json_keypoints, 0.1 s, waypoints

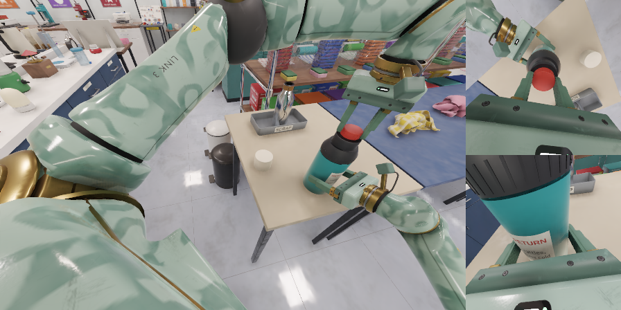R 592 48 65, 29 90 -32, 95 -30 0, 85. L 594 48 237, -1 0 -100, -11 99 0, 40. Base. Camera 172 54 466, 51 47 -72, 68 -74 0
{"right": {"points": [557.9, -60.6, 103.2, 542.3, 63.6, 64.8, 642.1, 32.3, 65.3]}, "left": {"points": [594.7, 47.7, 357.0, 590.7, 77.4, 237.0, 597.5, 17.8, 237.0]}, "base": [0.0, 0.0, 0.000]}

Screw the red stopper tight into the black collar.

{"right": {"points": [558.3, -60.4, 103.6, 547.4, 62.2, 65.0, 637.8, 33.9, 65.9]}, "left": {"points": [594.6, 47.5, 357.2, 589.9, 84.3, 237.3, 598.5, 10.9, 237.2]}, "base": [0.2, -0.1, 0.001]}
